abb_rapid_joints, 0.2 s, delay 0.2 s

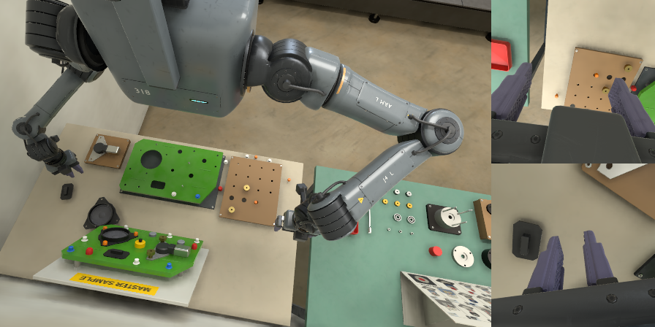R joints -33 21 33 91 -64 -51 -4, 157 -501 78, 0 0 -100, -66 75 0, 27. L joints 23 81 -41 132 -82 -19 136, 280 369 320, 0 0 -100, 0 -100 0, 94. Torso joints 728. Base. Camera 451 206 1135, -40 -2 -92, -17 98 5
T_ROB_R: MoveAbsJ [-33.4,21.4,33.2,91.2,-63.8,-51.5,-3.9], vmax, fine, tool0;
T_ROB_R: g_MoveTo 26.6;
T_ROB_L: MoveAbsJ [22.6,80.5,-41.4,132.3,-82.2,-18.9,136.1], vmax, fine, tool0;
T_ROB_L: g_MoveTo 94.0;
Set_torso [728.1];
Set_base [0.0,0.0,0.0];

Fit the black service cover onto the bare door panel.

T_ROB_R: MoveAbsJ [-21.2,22.3,36.0,79.5,-64.7,-56.4,6.2], vmax, fine, tool0;
T_ROB_L: MoveAbsJ [22.6,80.5,-41.4,132.2,-82.1,-18.9,136.0], vmax, fine, tool0;
Set_base [0.0,-0.1,0.0];
